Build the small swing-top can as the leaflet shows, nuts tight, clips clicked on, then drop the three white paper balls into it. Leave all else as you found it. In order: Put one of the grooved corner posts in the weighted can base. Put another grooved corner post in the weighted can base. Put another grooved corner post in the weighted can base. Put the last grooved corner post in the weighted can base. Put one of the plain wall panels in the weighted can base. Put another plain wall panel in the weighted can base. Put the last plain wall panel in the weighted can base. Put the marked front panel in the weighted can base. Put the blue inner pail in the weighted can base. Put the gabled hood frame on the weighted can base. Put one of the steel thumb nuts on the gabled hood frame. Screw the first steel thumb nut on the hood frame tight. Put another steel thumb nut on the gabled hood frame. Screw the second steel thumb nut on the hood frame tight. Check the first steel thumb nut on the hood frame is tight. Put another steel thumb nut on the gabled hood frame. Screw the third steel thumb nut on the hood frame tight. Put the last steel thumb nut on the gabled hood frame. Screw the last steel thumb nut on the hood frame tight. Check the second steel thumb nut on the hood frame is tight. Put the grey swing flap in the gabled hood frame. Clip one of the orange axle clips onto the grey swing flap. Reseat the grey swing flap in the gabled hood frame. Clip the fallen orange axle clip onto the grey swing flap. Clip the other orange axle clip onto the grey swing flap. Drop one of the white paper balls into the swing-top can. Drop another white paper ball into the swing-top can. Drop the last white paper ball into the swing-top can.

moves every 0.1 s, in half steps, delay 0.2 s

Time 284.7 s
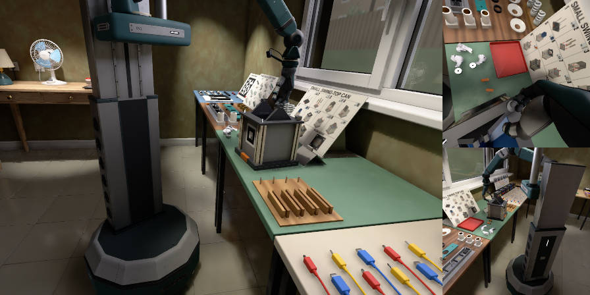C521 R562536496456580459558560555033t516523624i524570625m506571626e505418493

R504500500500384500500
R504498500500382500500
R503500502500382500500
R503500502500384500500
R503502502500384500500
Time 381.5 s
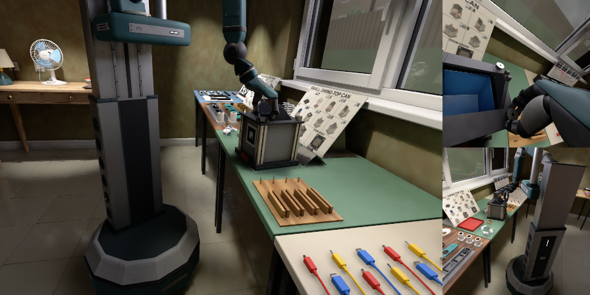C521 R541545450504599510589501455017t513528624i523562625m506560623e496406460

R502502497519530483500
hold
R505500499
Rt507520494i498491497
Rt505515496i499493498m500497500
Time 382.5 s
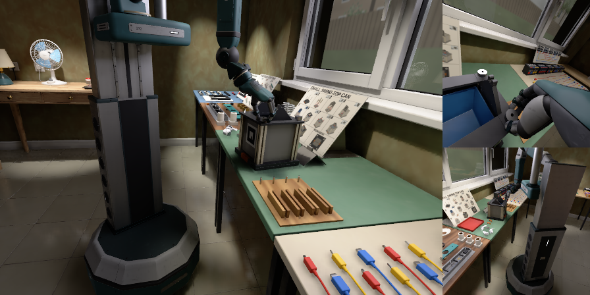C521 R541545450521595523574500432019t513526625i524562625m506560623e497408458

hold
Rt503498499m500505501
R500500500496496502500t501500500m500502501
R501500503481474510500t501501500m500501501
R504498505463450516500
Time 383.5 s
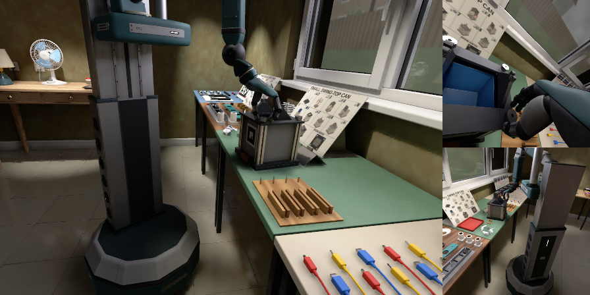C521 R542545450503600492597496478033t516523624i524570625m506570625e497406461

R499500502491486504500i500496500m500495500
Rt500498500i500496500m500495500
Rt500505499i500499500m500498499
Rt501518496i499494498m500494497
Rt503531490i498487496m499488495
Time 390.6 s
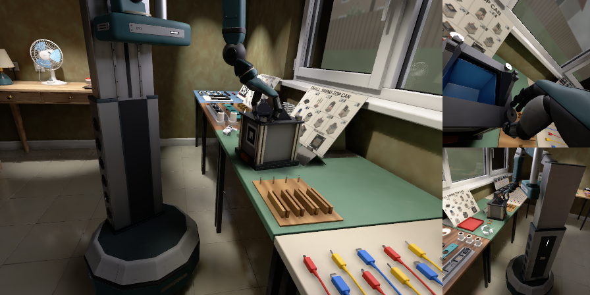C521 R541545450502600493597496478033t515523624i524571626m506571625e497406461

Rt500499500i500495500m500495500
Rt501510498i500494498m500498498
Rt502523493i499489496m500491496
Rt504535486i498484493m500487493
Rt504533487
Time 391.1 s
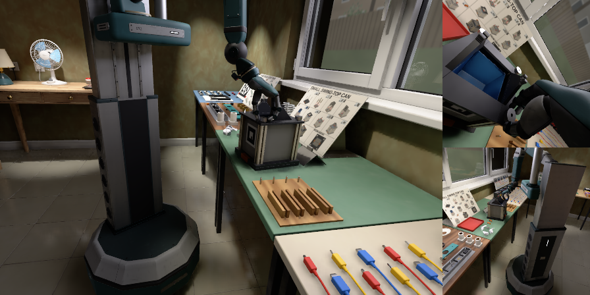C521 R542544450500597476600500502024t515524625i524564626m506563625e497406463

R501502498503504499500t506532487i497483494m499490496
R501500498517522498500
R501500494529542498500t509528489i497485495m499493497
R501500491535550495500t510525491i498486495m500495498
R500500493536552491500t510521493i498489496m501497499
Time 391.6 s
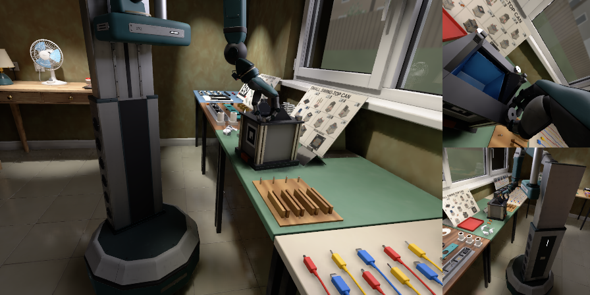C521 R541545450499598481600500495015t510530623i524562625m505558622e497406462

R500500493535552488500t509518495i498490497m501499500
R499502495534552485500t509516496i498491497m501500500
R499502497533552480500t509514496m500501500
R499504497532548477500t510513497m500501501
R503502499521532484500
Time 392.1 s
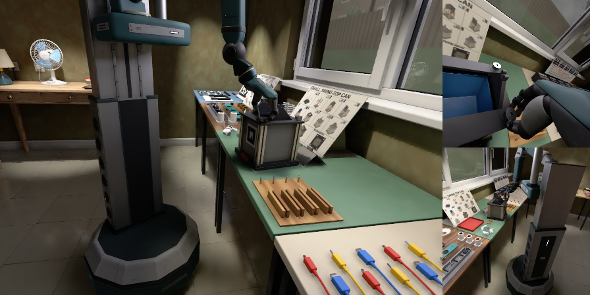C521 R541545449504599509589500455015t511530623i524563625m506557622e496406459

Rt511515496i498488496m500498500
Rt512516495
R504500500
Rt509512497i499491497
Rt503504499i500497499m500499500
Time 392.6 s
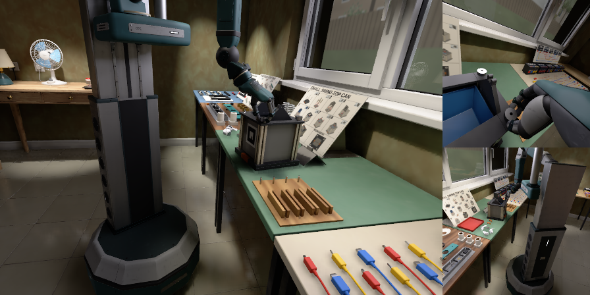C521 R540545449520595523574501432015t511530623i523563625m506558623e496408458

R506500501t499499500i500501500m500501500
Rt499497500i500503500m500504500
Rt500495500i500505500m500506500
Rt504494501i500507500m500511502
Rt506494501i500505500m501512502
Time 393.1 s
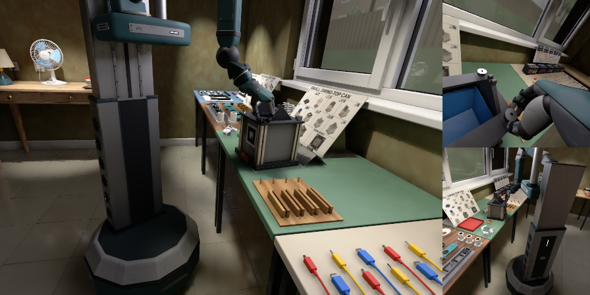C521 R541545449521595523574501432018t510528623i524564625m506558623e496408458

Rt507496501m501507502
R500500500497496501500t503500501
R503500502480474507500
R504498505463450516500t499502500
R505498507455438518500
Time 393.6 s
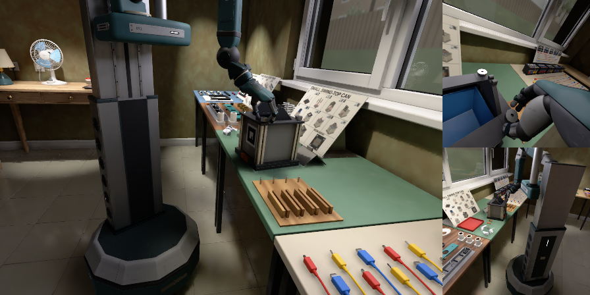C521 R541545449520595523574500433035t516521624i524571625m507571625e497408458

R505500507452434519500
R504500509452434519500
R502502508458438517500t500505500i500495500m500495500
R501500505473462510500
R498502503491486504500t500505500m500495500
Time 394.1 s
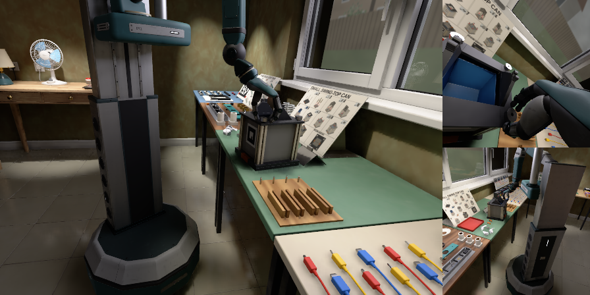C521 R542545450501599488599497484033t515523624i524571625m507571625e497406461

Rt500499500i500495500m500495500
Ri500495500m500495500
Rt500502500i500497500m500499500
Rt501513497i500497498m499497498
Rt502525493i499492497m499492496
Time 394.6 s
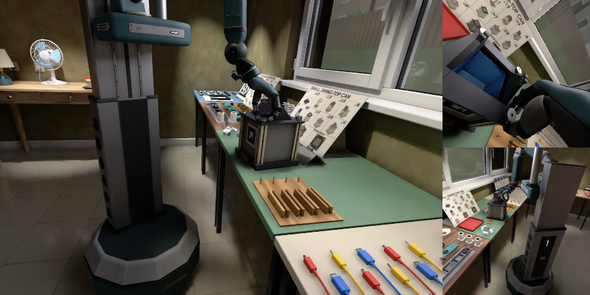C521 R542544450500597476600500502025t515524625i523565626m507564625e497406463

Rt504535486i498486495m499487493
Rt504534486i498485495m499488495
R503502499503504499500m500490496
R505500496517522498500t504531487m500491496
R504500493530542496500t503529488i498486495m500493496
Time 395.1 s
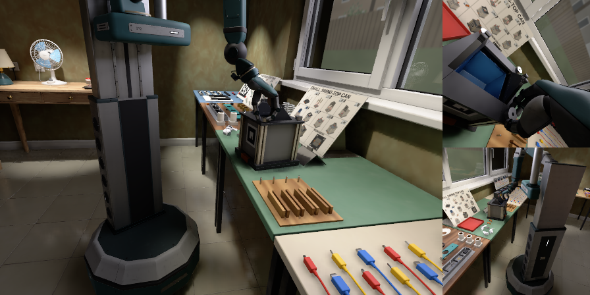C521 R541545450500597476600501502017t515529624i523564625m506559623e497406463

R504500493535550495500t504526490i499488496m500494497
R502500492536552491500t505522492i499490497m500495498
R502500492533552487500t507520493i499491497m500495498
R500500493532552484500t509519494i498493497m499496498
R500500493533552480500t509517495i498494498m499496499
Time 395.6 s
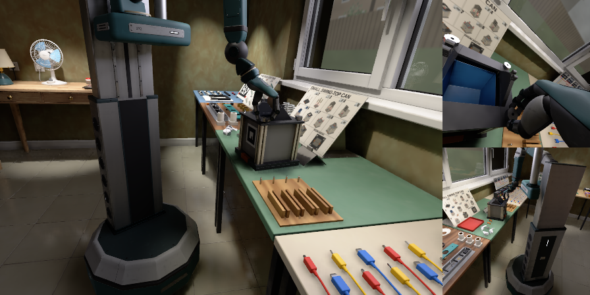C521 R541545450500600501595500468015t510530623i524562624m506559623e496406460

R499502495532550477500t510517495m500497499
R502500497521532484500t510518495i499493498m500496499
Rt510519494i499492497m500495498
Rt510521493i499491497m500494498
R505500499t511521493
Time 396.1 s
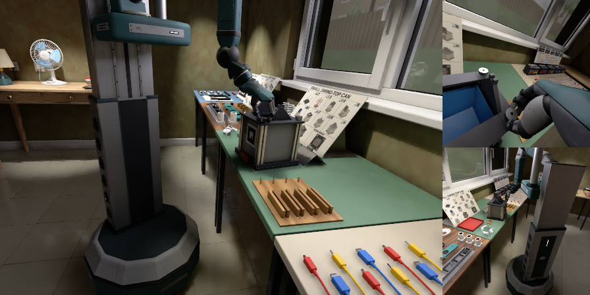C521 R541545449520595523574501433016t511530623i523563624m506560623e496408458

Rt508517495i499493498m500496498
Rt503506499i499498500m500499500
Rt500499500i500501500m500501500
Rt500497500i500503500m500503500
Rt500496500i500505500m500505500
R503500499501502498500t503495500i500506500m500509501
R501500498t505496501i500505501m500508502
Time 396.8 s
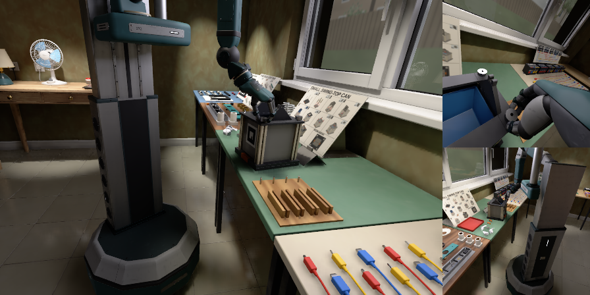C521 R541545449520595523574501433020t510527624i523563624m506561623e497408458

Rt506496501
R500500500497496501500t503499500
R501500503480474507500t501501500
R504498505463450516500m500501500
R505498507454438520500
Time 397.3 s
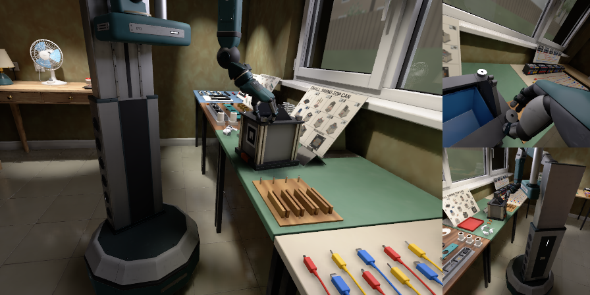C521 R541545449521595523574500433034t515521624i524570625m506570625e497408458

R504500509452434519500i500501500
R504500509453434517500
R502500508458438517500t500505500i500495500m500496500
R501500505473462510500
R498502503491486504500m500496500
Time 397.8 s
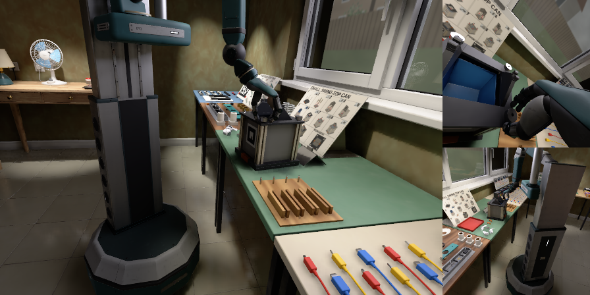C521 R542545450502599488599496484033t515523624i524571625m506571625e497406461

Rt500499500i500494500m500496500
Rm500496501
Rm500496501
Rt500506499i500498499m500500499
Rt501520495i499492497m500494496
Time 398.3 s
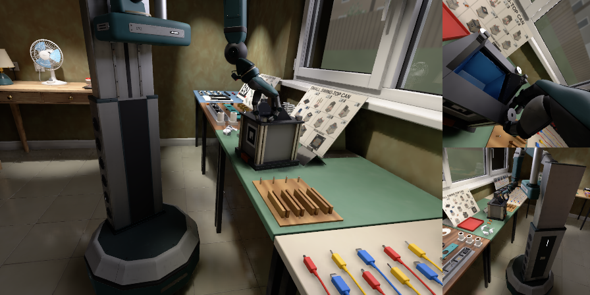C521 R542544450500597476600500502025t515524625i523564626m506565625e497406463

Rt503531489i498486495m500489494
Rt504536485i498483494m499486494
R501502498503504499500i498483493
R502500497517522498500t505533487i498483494m499490496
R502500492532542497500t505530488i497486495m500492496
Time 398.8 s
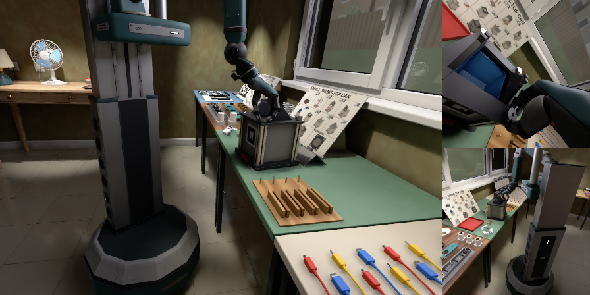C521 R542545450500597476600500502017t514529624i523562625m506560623e497406463

R502500492535550495500t506526490i497487495m500493497
R502500492536552491500t507522493i497490497m500496499
R501500491535554488500t509517495i498492497m501497499
R500502493532552484500t510515496i498493498m501498500
R500502493533552480500t510513497m501499500
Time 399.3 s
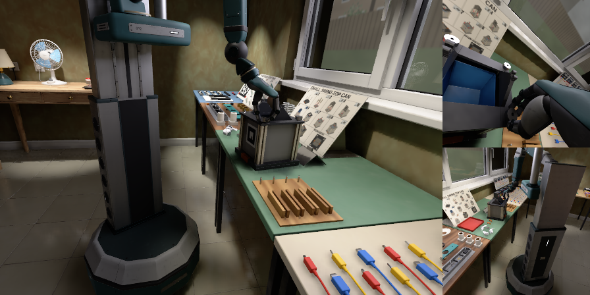C521 R541545450500600501595500468015t510530623i524561625m505559623e496406461

R499502495532550477500t510512497i499494498m500500501
R500502496521532484500t511512497i498492497
Rt511513497m500499500
Rt512515497i498491497m500498499
Rt512516496i498490497m500497499
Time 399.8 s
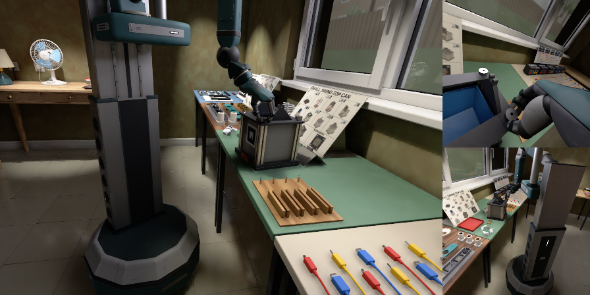C521 R541545449520595523574501433017t510529623i524562625m506560624e496408458

Rt510512497i499492498m500498499
Rt503504499i500497499m500499500
Rt499499500i500501500m500501501
Rt500497500i500504500m500504501
Rt500495500i500506500m500506501
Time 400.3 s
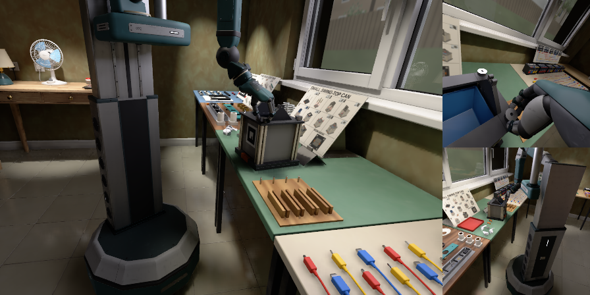C521 R541545449520595523574501433018t510528624i524562625m506559623e496408458

Rt504494500i500507500m500510501
Rt506495500m500508501
Rt507497501
R500500500497496501500t504500501
R502500504480474507500t501502500
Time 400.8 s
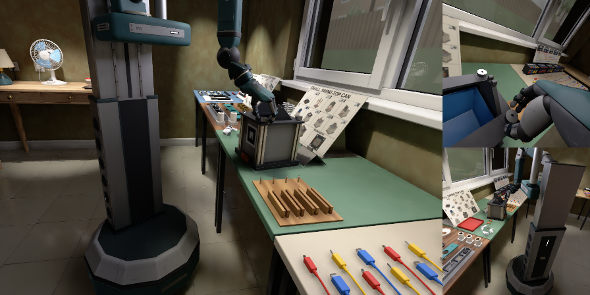C521 R541545449521595523573500432034t513521624i524570625m506569625e497408458

R504498505463448516500
R505498507454438520500t499502500
R505500507453434517500
R502500508453434517500
R499502509458438517500t499504500i500495500m501496500
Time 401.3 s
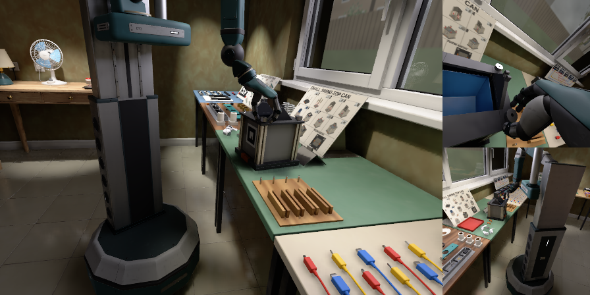C521 R542545449507600505591495460033t515523624i524571625m506570625e497407460

R501500505473462510500t500505500
R500502504491486504500t500505500i500495500m500496500
Rt500499500i500494500m500495500
Rt500499500
Rt500506499i500498500m500499500
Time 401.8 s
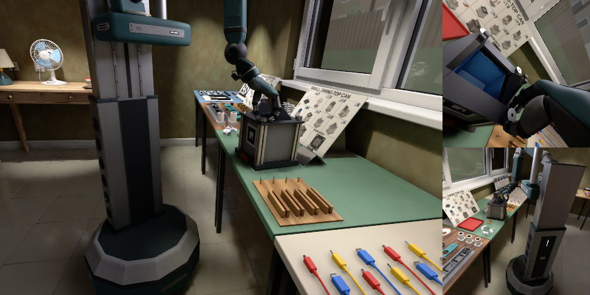C521 R542544450501597476600500502026t515525625i524566625m506566625e497406463

Rt501519496i499494498m500496498
Rt503531489i498489495m499490495
R499502497t504534487i498486495m499488494
Rt504531488i498486495m499491496
R504502498503504499500i498484495m500491497
R503502495517522498500m500492497
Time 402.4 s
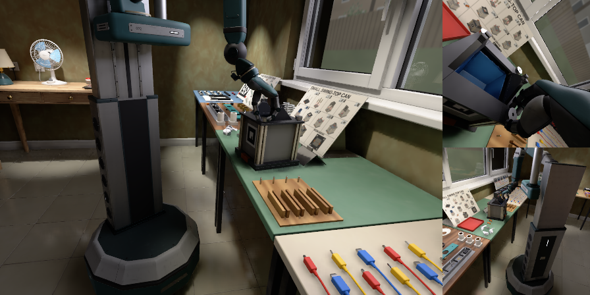C521 R541545450500597476600500502018t515529624i523564625m506560623e497406463

R502500492532542497500t503528489i498486495m500493497
R502500492535550495500t503525491i498488496m500495498
R502500492536552491500t504521493i498490497m500496499
R502500492533552487500t506519494m500497499
R500500493532552484500t508517495m500497499
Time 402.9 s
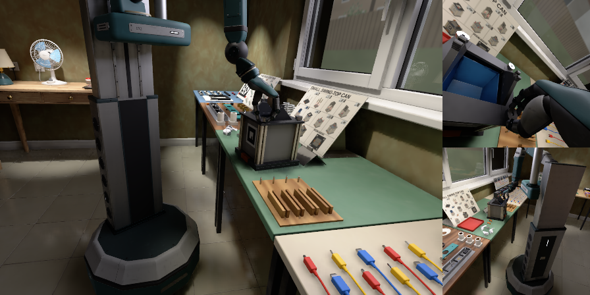C521 R541545450498600494597500477016t512530624i524563625m506559623e496406461

R500502493533552480500t509515496i499493498m500497499
R499502495532550477500t511514497m500497499
R500500496521532484500t512513497i499494498
Rt513513497
Rt514513497
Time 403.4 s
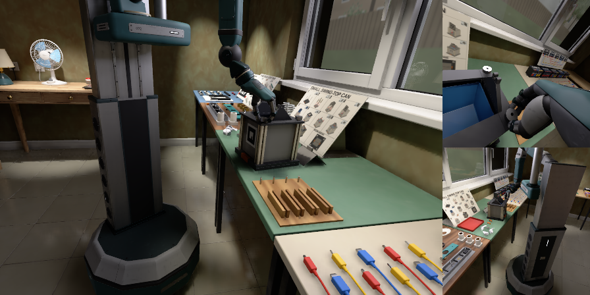C521 R541545449518596521577500436016t508531623i524562625m506561624e496408458

hold
Rt511510498i499495498m500497499
Rt504503500i499498500m500499500
Rt500499500i500501500m500501500
Rt500497500i500503500m500504500
R503502499t501496500i500506500m500506500
Rt505494500i500508500m500508500
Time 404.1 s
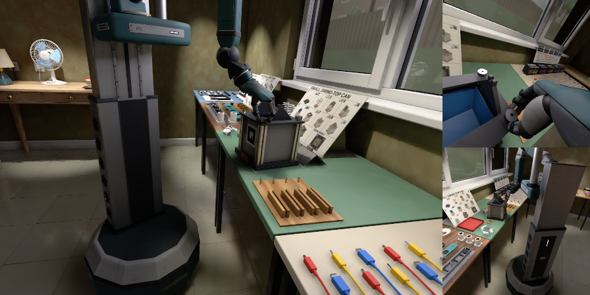C521 R541545449521595523574500433019t507528624i524562625m506562624e497408458

Rt508494501m500506501
Rt510495501m500504501
R500500500497496501500t509497501
R502498501480474507500t502501500
R504498505463450516500
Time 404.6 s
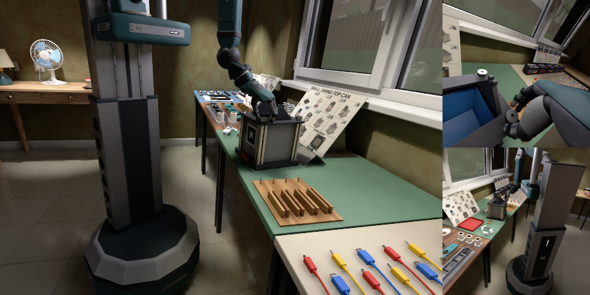C521 R541545449521595523574500433034t515521624i524571625m506570625e497408458

R505498507455438518500
R504500509452434519500t498501500
R502500508452434519500t499501500
R500502507458438517500t499505500i500495500m500496500
R501500505473462510500i500491500
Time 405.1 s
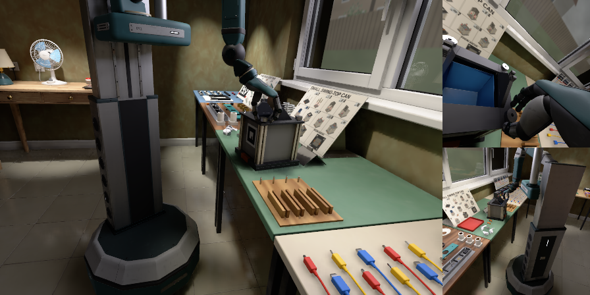C521 R542545450502600492597496478033t516522624i524571625m506570625e497407461

Ri500496500m500496500
Rt500499500i500496500m500496500
Ri500497500m500496500
Rt501506499i499498500m500498500
Rt502522494i499492498m499493497
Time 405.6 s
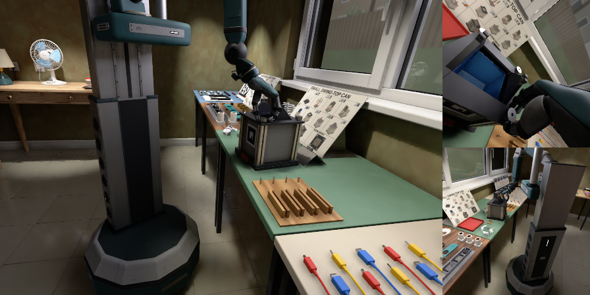C521 R542544450500597476600500502025t515524624i524565625m506565625e497406463

Rt504536486i498485494m499487493
R501502498502504501500t505538483i498483493m499486492
R502502497516522500500t504537484i497480493m500488495
R503500495529540498500t504535485i497481493m500491496
R502500492534550494500t504533486i497482493m500492497
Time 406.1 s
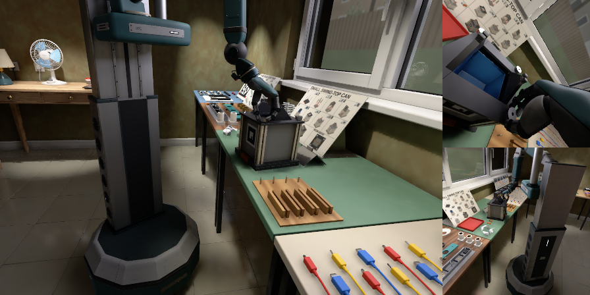C521 R541545450499598479600500499017t515529624i524563625m506558622e497406463

R501500494536552491500t506529489i497485495m499493498
R501500494533552487500t507524491i497489496m500495498
R500502493532552484500t509520494i497491497m500496499
R499502495533552480500t510516495i498493497m500497499
R499502495531548479500t511514497i498494498m500498500
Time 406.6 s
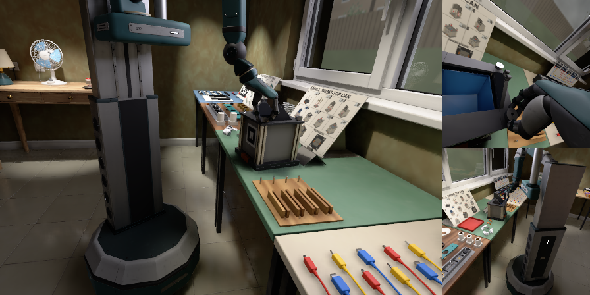C521 R541545449505599509589500455015t509530623i524561625m506559623e496406460

R500502496520530486500t512512497
R504500498507512492500t513513497i498492497m500497499
Rt514514497
R505502499501502498500t514516496i498491497m500496498
Rt511513497i499493498m500497499
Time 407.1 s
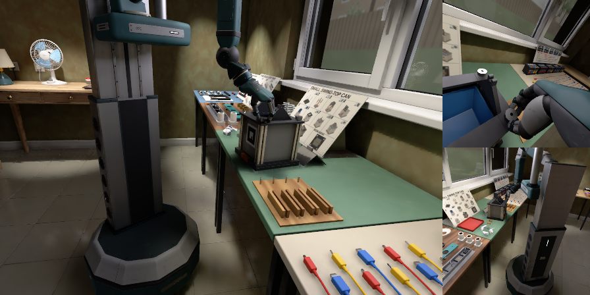C521 R541545449521595523574500433015t508531623i524562625m506560623e497408458

Rt504504499i500498499m500499500
Rt500499500i500501500m500501500
Rt500497500i500504500m500504500
R503500499t501495500i500506500m500506500
Rt505494501i500507501m500510502
Rt508494501
Rt509496501
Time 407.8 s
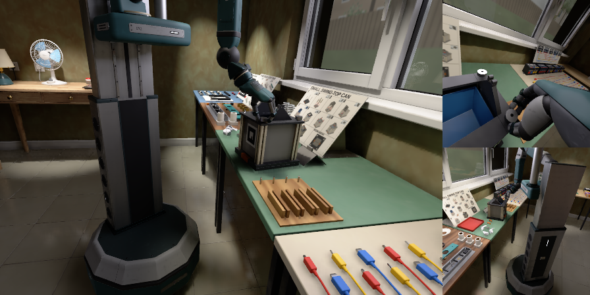C521 R541545449521595523574500432022t507527623i524565625m506563623e497408458

R500496500i500501500
R500474500t502501500
R500450500t499500500i500503500m500503500
R503430506500498500500
R509424521500494500500
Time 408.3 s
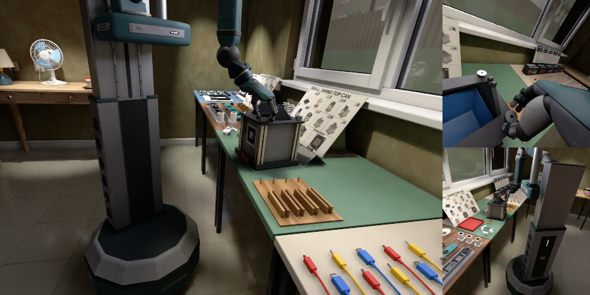C521 R541544449521595523573500432034t517521624i524570626m506570625e496406458

R521444551499486502500
R533472584499478502500
R540488599499474502500
R540490602500474500500
R533488602500474500500
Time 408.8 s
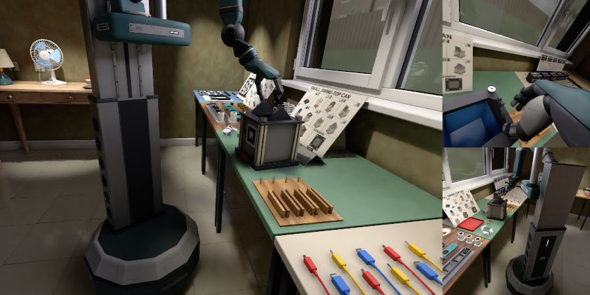C521 R545527460519595525580500440037t515521624i524573626m506573625e490393467

R527488606500474500500
R524490606500474500500
R521492607500476500500
R516490608500476500500
R511490605498476499500
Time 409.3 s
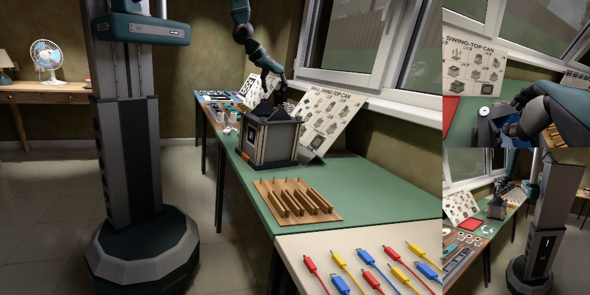C521 R554525487512596527592500461037t515521624i524573626m506573625e492392482

R510490587498480499500
R508494562500486500500
R503496534
hold
hold
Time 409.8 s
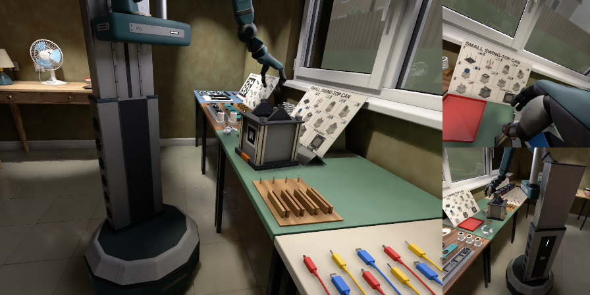C521 R557523509507596527598499478037t515521624i524573626m506573625e491392494

R499500502
hold
hold
B500500497
B500500488
